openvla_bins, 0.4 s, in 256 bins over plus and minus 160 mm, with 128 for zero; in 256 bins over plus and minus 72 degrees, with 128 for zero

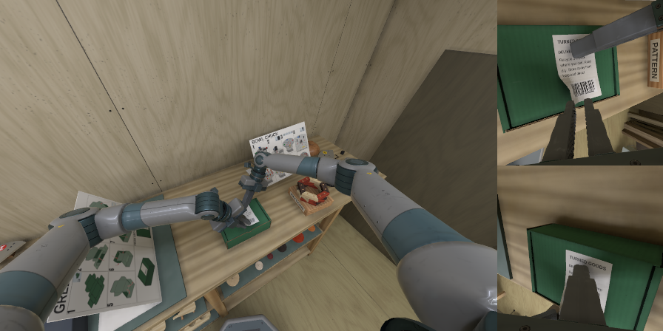R -27 207 789, -36 89 27, 81 15 57, 0. L -13 246 702, 43 48 76, 76 -65 -2, 14. Base. Camera 773, 0 -74 -67

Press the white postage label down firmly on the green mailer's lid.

130 124 120 129 129 127 0 85 132 97 128 128 128 28 128 128 128
